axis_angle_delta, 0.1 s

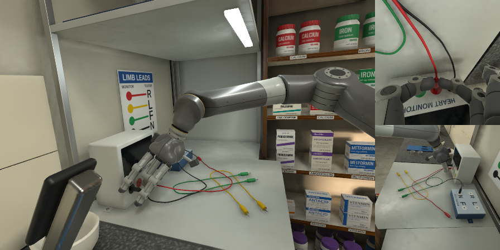R 584 513 52, 16 50 -85, -78 59 21, 5, tips 0 -17 158, 30 96 176, 0 11 161, -30 96 176. Base. Camera -29 563 352, 94 -29 -19, -30 -95 -6

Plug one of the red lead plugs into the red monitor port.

position: 0.4 0.5 0.1; rotation: 0.51 -0.86 0.02 0.1; gripper: 0.0; thumb: 0.0 1.1 -0.6; index: 0.0 -0.1 0.1; middle: 0.0 -1.6 -0.9; ring: 0.0 -0.1 0.1
base: 0.0 0.0 0.0
